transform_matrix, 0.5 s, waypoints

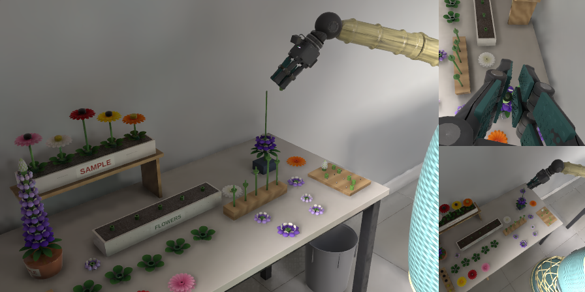R 758 62 346, 17 68 -71, 97 -26 -1, 12. Camera -431 1015 863, 77 -46 -45, -52 -85 -2
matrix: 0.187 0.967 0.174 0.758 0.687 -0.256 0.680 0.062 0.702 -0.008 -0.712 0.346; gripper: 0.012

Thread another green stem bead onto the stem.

matrix: 0.195 0.961 0.196 0.792 0.682 -0.276 0.677 0.091 0.705 0.001 -0.709 0.348; gripper: 0.010
